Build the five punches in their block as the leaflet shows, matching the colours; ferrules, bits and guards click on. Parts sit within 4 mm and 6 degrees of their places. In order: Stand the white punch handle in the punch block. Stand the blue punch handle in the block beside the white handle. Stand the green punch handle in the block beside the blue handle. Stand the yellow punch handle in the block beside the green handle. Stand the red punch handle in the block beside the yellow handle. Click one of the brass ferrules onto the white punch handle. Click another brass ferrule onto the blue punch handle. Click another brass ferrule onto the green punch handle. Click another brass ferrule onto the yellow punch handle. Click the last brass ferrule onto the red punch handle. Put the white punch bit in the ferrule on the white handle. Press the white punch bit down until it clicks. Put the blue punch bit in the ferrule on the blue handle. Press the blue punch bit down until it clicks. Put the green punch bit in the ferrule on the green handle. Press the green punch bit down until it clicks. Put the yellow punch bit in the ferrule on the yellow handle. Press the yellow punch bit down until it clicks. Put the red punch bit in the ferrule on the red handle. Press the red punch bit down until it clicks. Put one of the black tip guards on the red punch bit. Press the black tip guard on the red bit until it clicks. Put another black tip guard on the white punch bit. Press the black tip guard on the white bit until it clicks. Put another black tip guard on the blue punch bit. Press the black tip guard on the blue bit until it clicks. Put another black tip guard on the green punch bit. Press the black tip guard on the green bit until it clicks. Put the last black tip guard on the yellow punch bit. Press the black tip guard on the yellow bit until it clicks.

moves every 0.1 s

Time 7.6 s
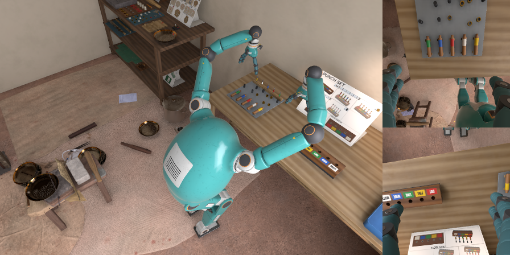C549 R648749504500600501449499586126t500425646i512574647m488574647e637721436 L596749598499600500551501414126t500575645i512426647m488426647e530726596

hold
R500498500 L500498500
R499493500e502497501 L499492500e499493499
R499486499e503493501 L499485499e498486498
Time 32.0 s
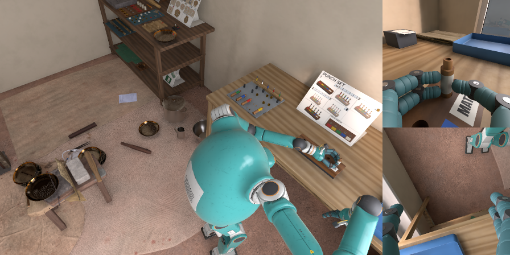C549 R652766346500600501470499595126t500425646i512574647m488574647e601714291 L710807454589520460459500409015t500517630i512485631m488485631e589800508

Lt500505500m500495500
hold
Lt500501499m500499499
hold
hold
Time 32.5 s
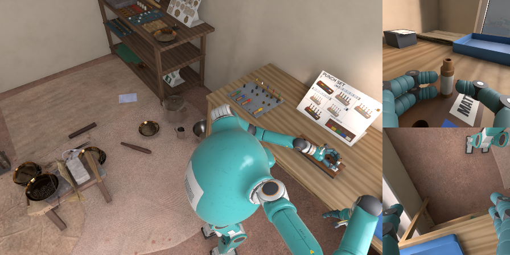C549 R652766346500600501470499595126t500425646i512574647m488574647e601714291 L710807454589520460459500409023t500521629i512481631m488481631e589800508

L494496502
L486491506e487506503
L478488515501499503500e481507509
L472487524502498507500e479504518
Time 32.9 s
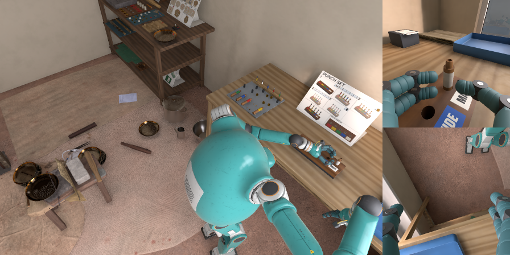C549 R652766346500600501470499595126t500425646i512574647m488574647e601714291 L702803459589523461460500408023t500521629i512481631m488481630e584802511

L470491533503497511500
L470494539503496514500
L470495541504495516500
L470496542505495517500
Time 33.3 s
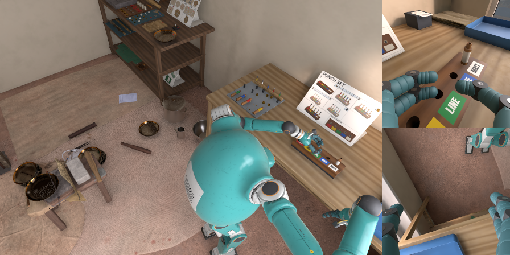C549 R652766346500600501470499595126t500425646i512574647m488574647e601714291 L689801476584544469466497406023t500521629i512481631m488481630e576799523

L471496542505495517500e490474536
L471496542504495517500
L472496542504495516500
R500500500 L472497542505495517500
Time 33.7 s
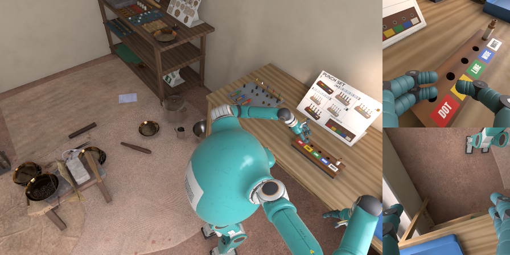C549 R652766346500600501470499595126t500425646i512574647m488574647e601714291 L676800495573565479474497403023t500521629i512481631m488481630e571788538

L472496542505495517500
L471496542504495517500
L471496542504495517500
L472497542505495517500e491477516
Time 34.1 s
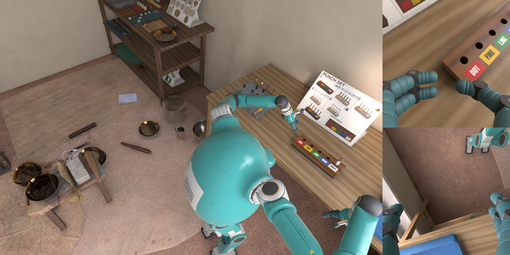C549 R652766346500600501470499595126t500425646i512574647m488574647e601714291 L663799514555583489482499402023t500521629i512481631m488481630e566776548

L472497542505495516500e492478513
L472497542504494516500e491478512
L471498542503493515500e490479511
L471500541502492514500e487482510
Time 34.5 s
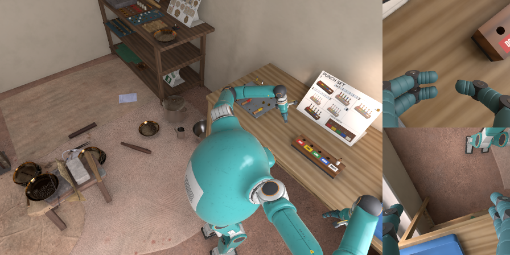C549 R652766346500600501470499595126t500425646i512574647m488574647e601714291 L650799533535594498492501400023t500521629i512481631m488481630e561767553

L471502542500490512500e484485508
L471502543498489510500e481487507
L471504543498488509500
L471504542498488509500
